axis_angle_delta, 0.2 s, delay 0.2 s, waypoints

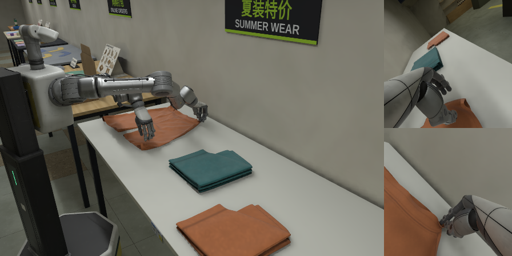R 793 -362 835, 5 -1 -100, 100 -5 5, 0, tips 21 60 129, 31 62 138, 5 46 130, -11 49 129. L 374 -333 879, 1 4 -100, 22 97 5, 47, tips 13 -19 134, 25 -82 136, 6 -82 135, -11 -83 132. Base. Camera -597 -1565 1587, 68 62 -40, 66 -75 -4

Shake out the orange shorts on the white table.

right position: 0.0 0.0 -0.1; rotation: 0.03 0.37 0.93 0.8; thumb: 0.1 1.9 -1.2; index: -1.2 -3.1 -1.3; middle: 0.0 0.0 0.0; ring: 0.0 0.1 0.0
left position: -0.7 -1.0 -3.4; rotation: -0.12 0.03 -0.99 6.2; gripper: 4.7; thumb: 0.0 0.0 0.0; index: 0.0 0.0 0.0; middle: 0.0 0.0 0.0
base: 0.0 0.0 0.0
